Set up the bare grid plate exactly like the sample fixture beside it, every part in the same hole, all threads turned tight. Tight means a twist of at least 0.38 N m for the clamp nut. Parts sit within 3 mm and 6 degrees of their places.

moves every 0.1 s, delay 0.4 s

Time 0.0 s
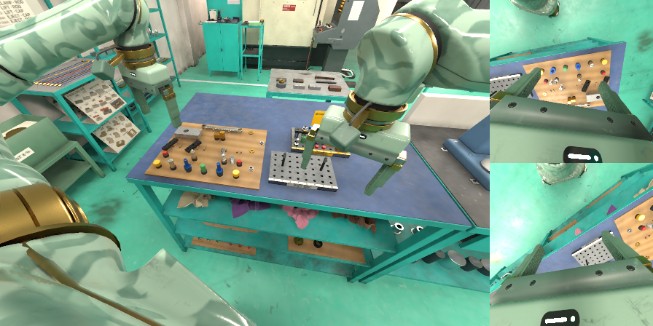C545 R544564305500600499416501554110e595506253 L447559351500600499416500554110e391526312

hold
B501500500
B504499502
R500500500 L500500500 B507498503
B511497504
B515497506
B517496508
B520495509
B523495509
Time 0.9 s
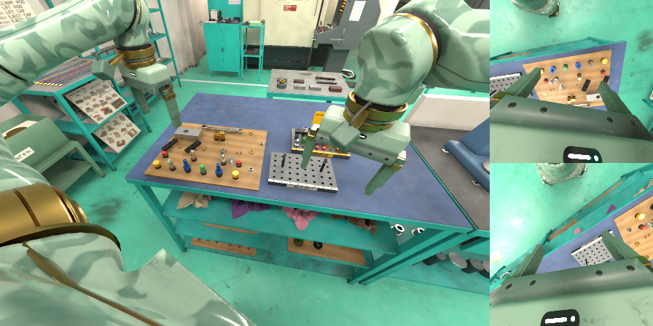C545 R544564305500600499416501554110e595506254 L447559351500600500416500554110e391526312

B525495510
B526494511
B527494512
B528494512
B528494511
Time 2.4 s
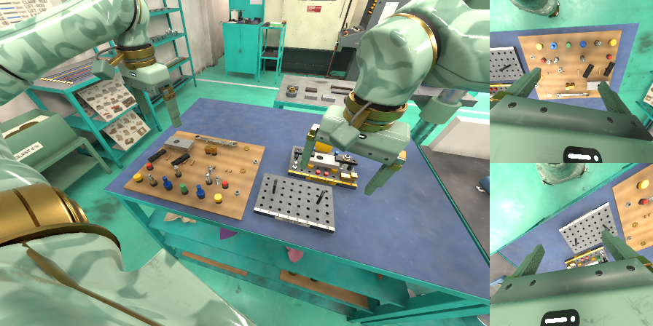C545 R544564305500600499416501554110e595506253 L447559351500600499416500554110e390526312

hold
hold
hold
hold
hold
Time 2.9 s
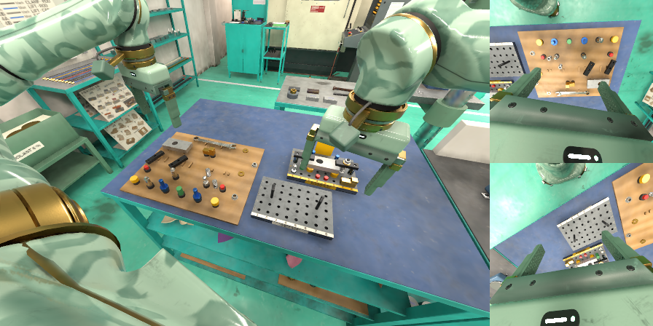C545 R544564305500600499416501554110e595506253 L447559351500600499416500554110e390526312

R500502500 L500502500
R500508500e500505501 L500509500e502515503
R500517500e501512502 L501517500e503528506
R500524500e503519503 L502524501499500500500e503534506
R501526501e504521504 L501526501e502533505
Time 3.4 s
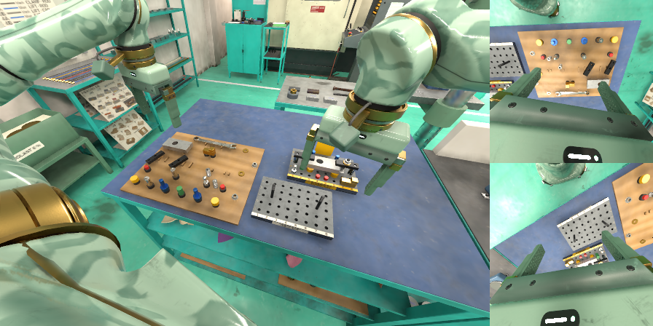C545 R544565306500600499416501554110e595506254 L447560351500600499416501554110e391526312

R500526499e504521505 L500527499e500531503
R499524499e504520505 L500524499e500528502
R500520499e504519504 L500520499e500527502
R500511499e503513502 L500513499e501522503
Re501504500 Le500510501
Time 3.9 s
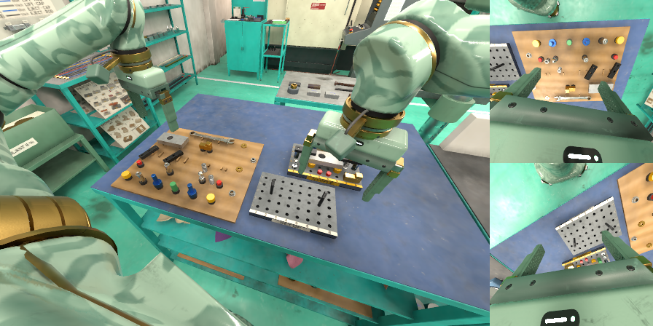C545 R541566302500600499416501554110e594503251 L444561348500600499416501554110e389530310

R499499498 L499499498
L499498498
L500500499500500500500
hold
R503500500
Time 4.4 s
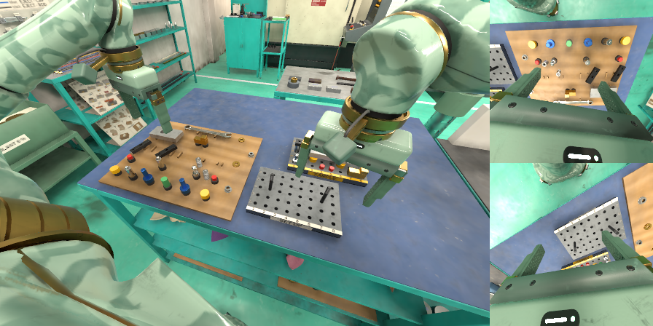C545 R540563299500600499416501554110e593501250 L443559345500600499416501554110e388532309

R512499497502500499500
R523500494504500498500
R536500492505500497500
R547500491506500496500
R555500489508500495500
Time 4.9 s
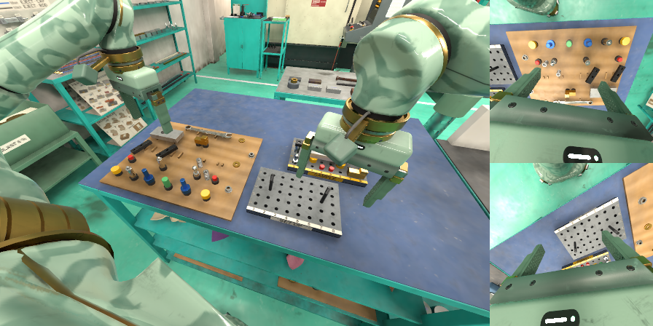C545 R542564299501600500416501554110e595502249 L443559345500600499416501554110e388532309

R560500487509500494500
R562500487509500494500
R562500488508500494500
R562501488508501494500
R562501487509501493500
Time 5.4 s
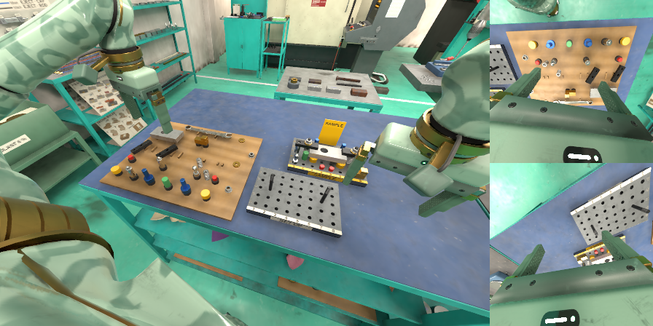C545 R569564294509599514416500554110e611501230 L443559345500600499416501554110e388532309

R561500487509500493500
R559500488508500494500
R554501490507501495500
R545501492506501495500
R533500494505500496500
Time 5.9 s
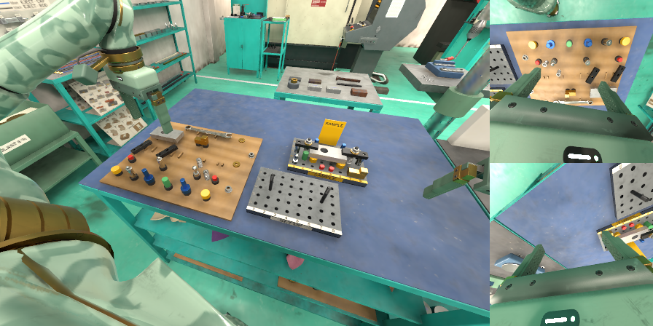C545 R603565287519593530416500554110e623508204 L443559345500600499416501554110e388532309

R521500495503500497500
R510500497
hold
hold
hold
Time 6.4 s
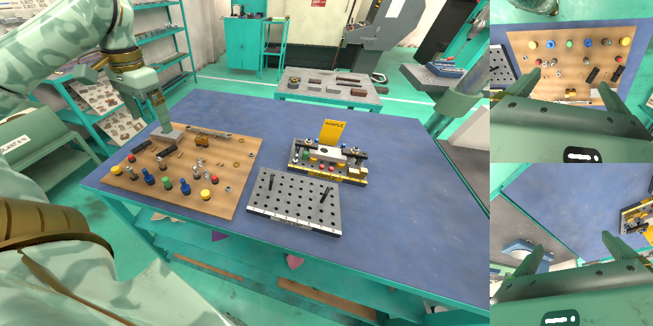C545 R625565283526588540416500554110e626515189 L443559345500600499416501554110e388532309

hold
L503506507500507500460
L506512516500514500460
L510518524500520500460
L512523530501526500460
L514525534501530499466
L515527536501531499500
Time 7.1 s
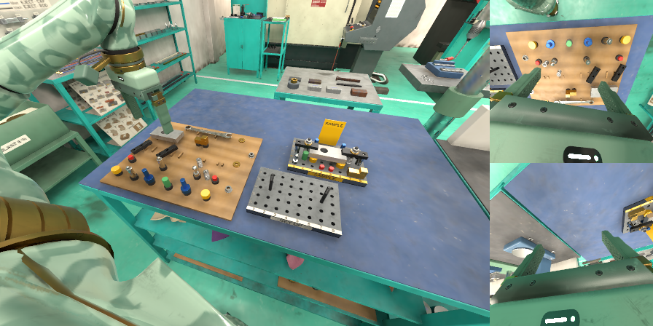C545 R625565283526588540416500554110e626515189 L444561347500600499420501560093e389532311

L515528537501532500500
L515528536502532500500
L515529535502532499500
L514531534501532499500e525508517
L512531529501529499500e522508514
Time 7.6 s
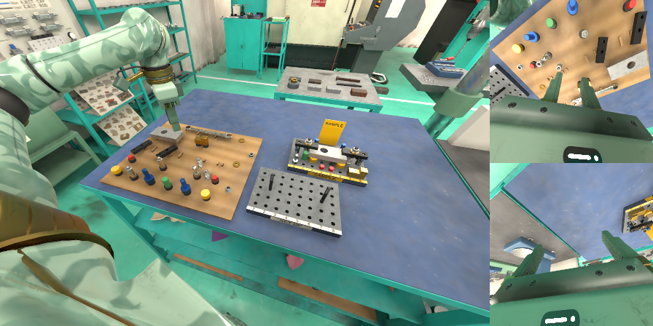C545 R625565283526588540416500554110e626515189 L452576367500600498466501594034e399532320

L509529522502525499500
L506524514502518500500
R500498500501500500500 L503517507502510500500
L500509502501504500500
R499500499
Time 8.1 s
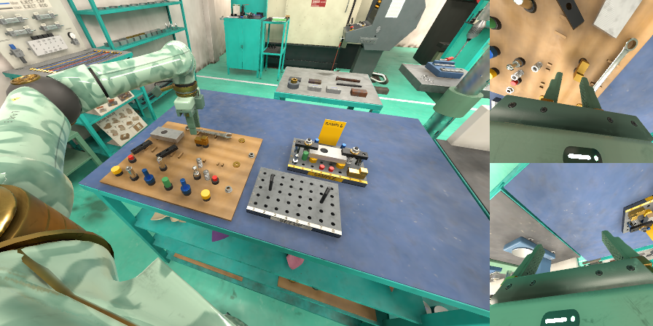C545 R625565283526588540416500554110e626515189 L458592383500600499522501598034e412536329

hold
L500499500
hold
hold
hold
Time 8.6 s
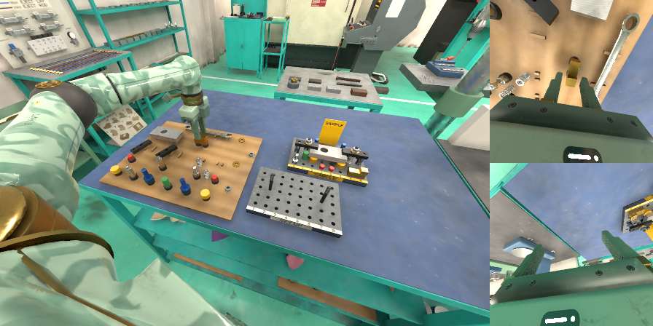C545 R625565283526588540416500554110e626515189 L459597386500600500530500595034e414538330

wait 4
L498505501
L497510502
L497514501
L499515500
L500512500
L500508500
L499504499
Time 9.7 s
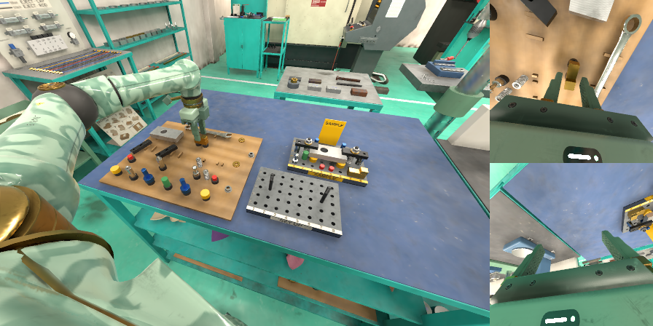C545 R625565283526588540416500554110e626515189 L458602386500600500530500595034e414540330

hold
hold
hold
L500500500
L500500500500500500466
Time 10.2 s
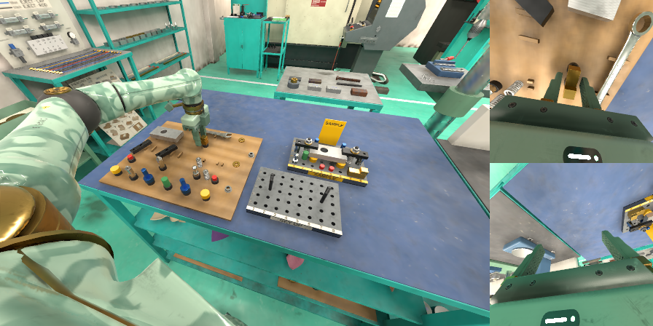C545 R625565283526588540416500554110e626515189 L458605386500600500530500595034e414542330

hold
hold
hold
hold
hold
hold
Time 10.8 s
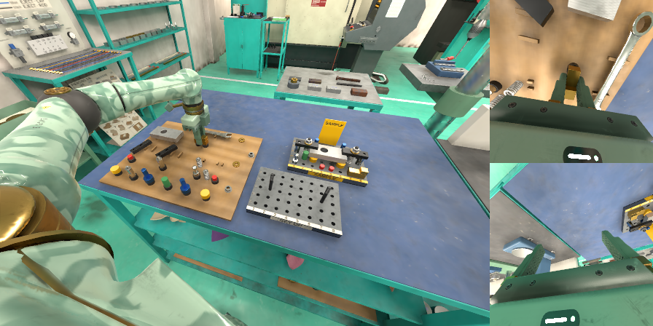C545 R625565283526588540416500554110e626515189 L458605386500600500530500595020e414542330

hold
L500499499
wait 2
L500488499
L500475499
L503462497
L508454492
L519453483500500500500
L530459474
L539474466
L545489461
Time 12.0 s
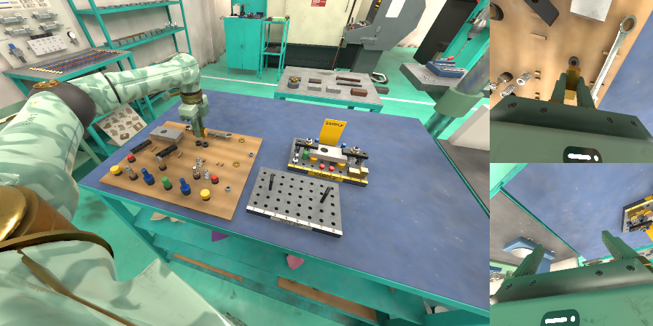C545 R625565283526588540416500554110e626515189 L461588384500600501530499595020e413537330

L548498459
L548502458
L548504458e526493509
L549504458
L548503458
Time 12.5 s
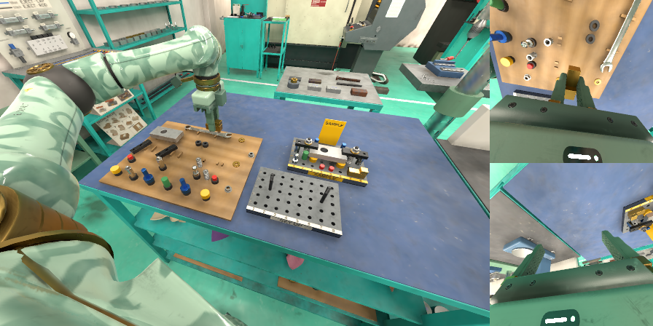C545 R625565283526588540416500554110e626515189 L481579366500600501530499595020e418531332

L548504457
L548504458
L548503458
L548503458
L547503458
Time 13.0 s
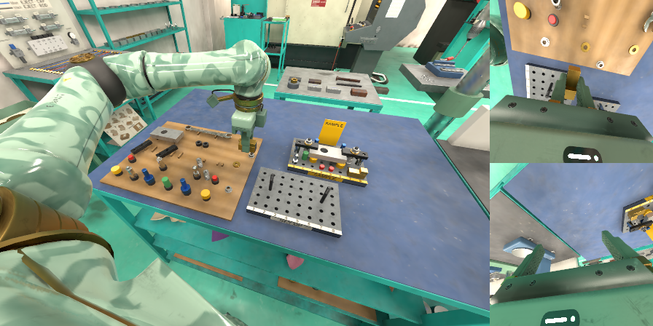C545 R625565283526588540416500554110e626515189 L508582344500600501530500595020e436529337

L547504458
L548505458
L547511459
L543518463
L532527471
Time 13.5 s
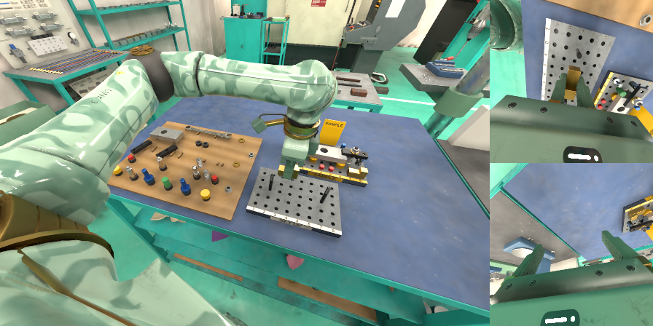C545 R625565283526588540416500554110e626515189 L534584322500600500530500595020e463526336

L521532480
L511528490
L504520496
L501510498
L500502499
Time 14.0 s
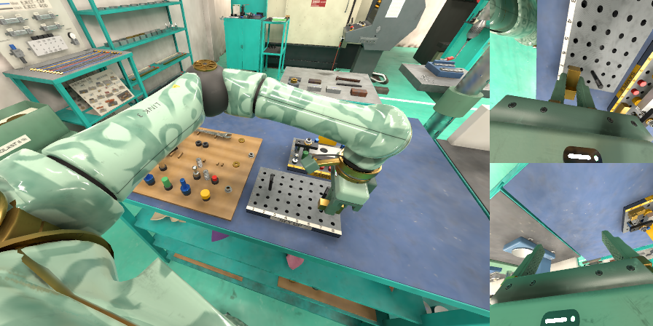C545 R625565283526588540416500554110e626515189 L553596305500600500530500595020e486533329

hold
hold
hold
hold
hold
L499500501
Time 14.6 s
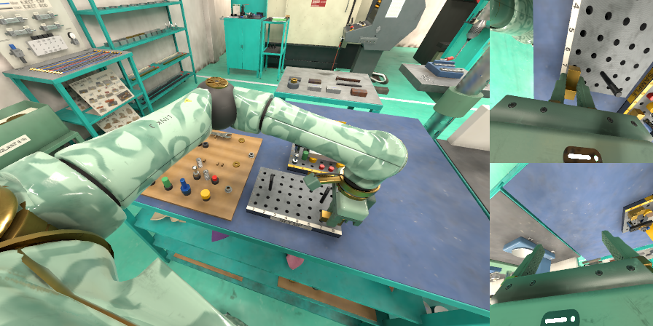C545 R625565283526588540416500554110e626515189 L555602303500600500530500595020e488536328

L499501502501500501500
L499501502
hold
L500501500
L500503499
L499504499
L499503500
hold
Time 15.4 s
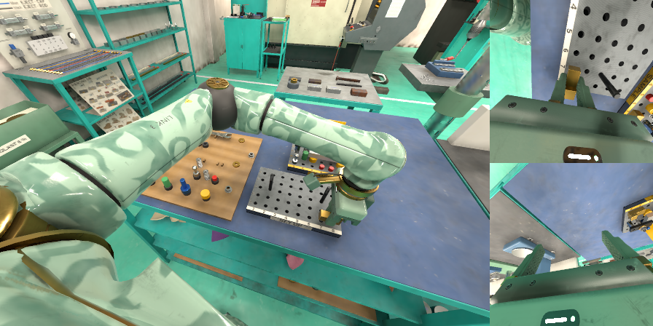C545 R625565283526588540416500554110e626516189 L555603304499600501530499595020e488537328

L499499500
hold
hold
L499503500
L499507500
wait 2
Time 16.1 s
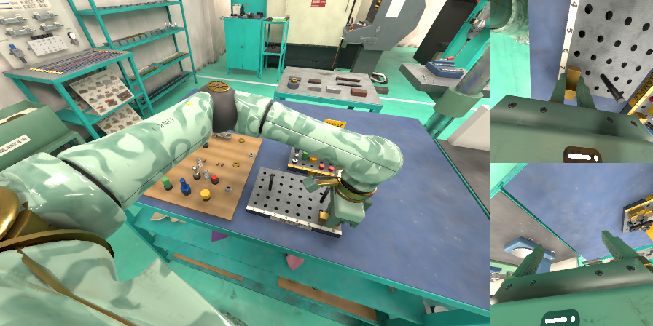C545 R625565283526588540416500554110e626515189 L554605304500600501530499595020e488538328

L499501500500499500512
hold
hold
hold
L500498499
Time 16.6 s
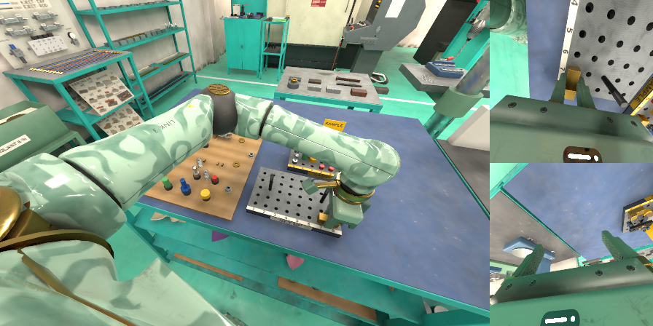C545 R625565283526588540416500554110e626516189 L555606304500600501530499595020e488540328

L500488500
L498477500
L490468504
L479465509
L462476516
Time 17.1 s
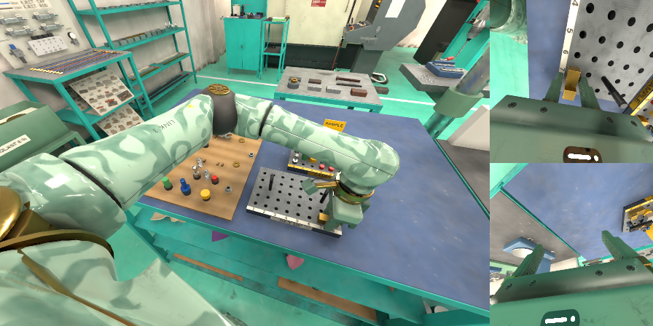C545 R625565283526588540416500554110e626516189 L554605304500600501530500596032e488538328

L448489522
L442497525e441502517
L441499525
L440500525
L440500525
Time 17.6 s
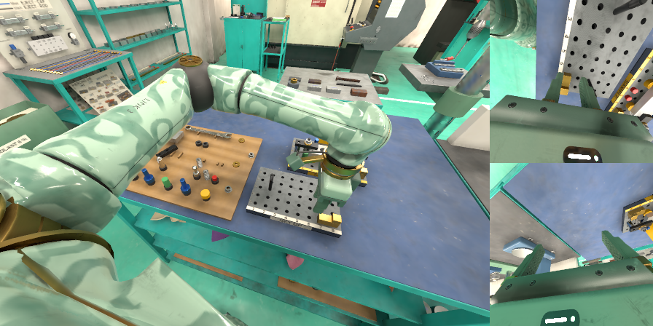C545 R625565283526588540416500554110e626516189 L536591312501600501530499595032e471529335

L440500525
L441500525
L441500525
L440500526
L441501525
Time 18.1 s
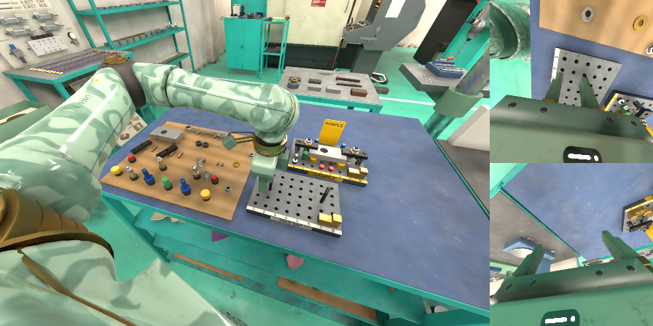C545 R625565283526588540416500554110e626516189 L507591325501600501530499596032e436531337

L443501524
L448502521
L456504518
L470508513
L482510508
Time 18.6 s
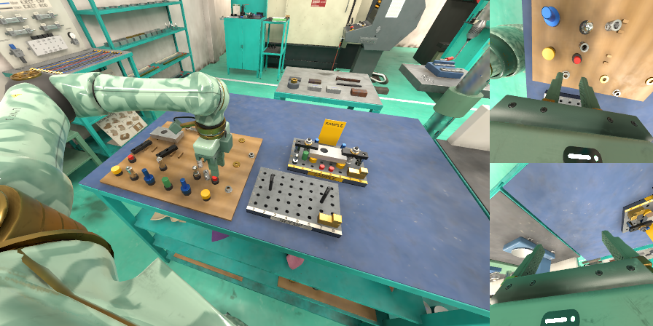C545 R625565283526588540416500554110e626516189 L475591339501600500530499596032e405534325

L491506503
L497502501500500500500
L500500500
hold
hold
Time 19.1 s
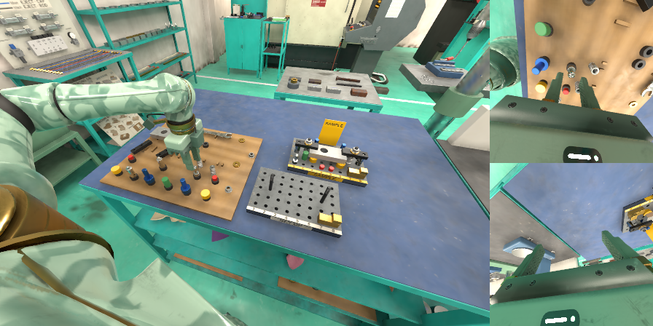C545 R625565283526588540416500554110e626516189 L461595345500600500530500596032e395536317

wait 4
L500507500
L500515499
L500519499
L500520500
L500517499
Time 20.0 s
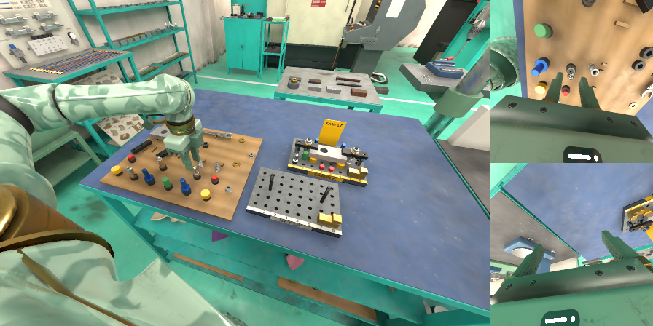C545 R625565283526588540416500554110e626516189 L461596345500600500530500595032e395536317

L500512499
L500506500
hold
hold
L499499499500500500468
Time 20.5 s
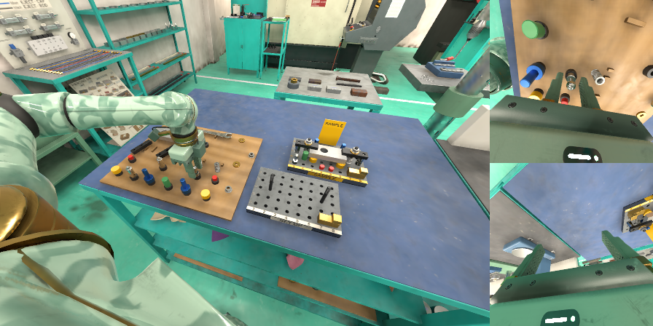C545 R625565283526588540416500554110e626516189 L461605345500600500530500595032e396538317

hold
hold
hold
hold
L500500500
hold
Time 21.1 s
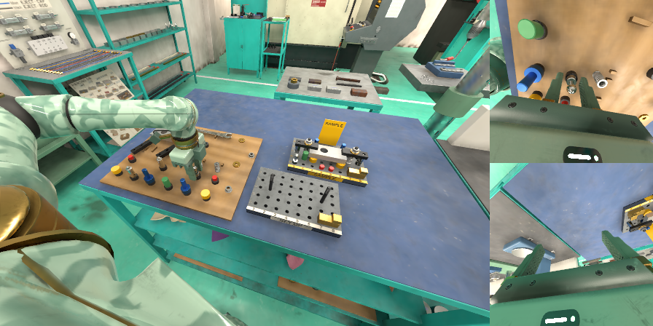C545 R625565283526588540416500554110e626516189 L461606345500600500530500595032e396538317

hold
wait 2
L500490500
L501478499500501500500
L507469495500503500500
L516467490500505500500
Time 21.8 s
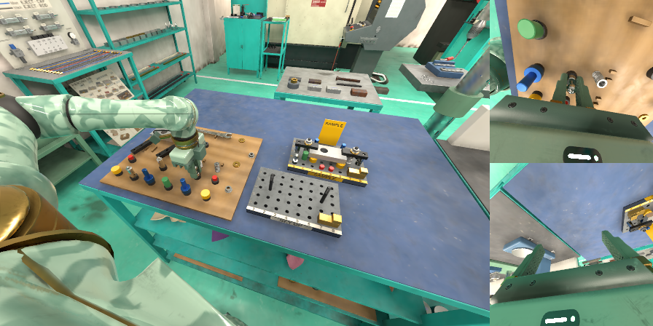C545 R625565283526588540416500554110e626516189 L461606345500600500530500595017e396538317

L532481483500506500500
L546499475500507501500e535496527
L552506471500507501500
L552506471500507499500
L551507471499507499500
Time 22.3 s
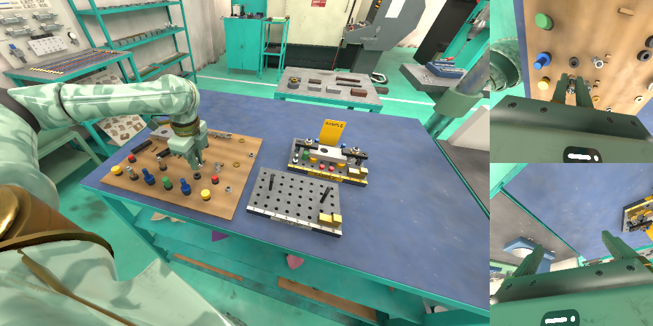C545 R625565283526588540416500554110e626516189 L472593339500600501537499593017e400536321

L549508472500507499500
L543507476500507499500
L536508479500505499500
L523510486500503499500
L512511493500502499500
